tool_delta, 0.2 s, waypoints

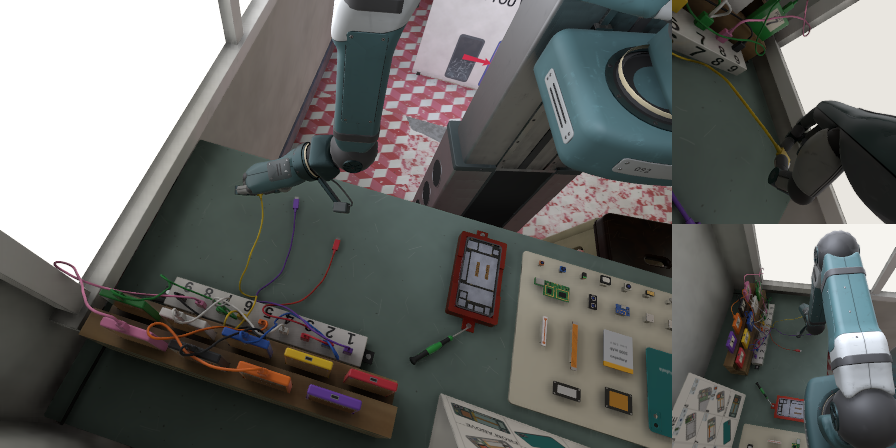R -98 711 420, -30 91 27, -94 -23 -25, 1, tips 17 35 106, 18 57 108, 7 45 63. Base. Camera 1599, 7 89 45, 100 -7 0

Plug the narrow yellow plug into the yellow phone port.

R506494478499512515499t501511495i502489494m500499500 B500500500
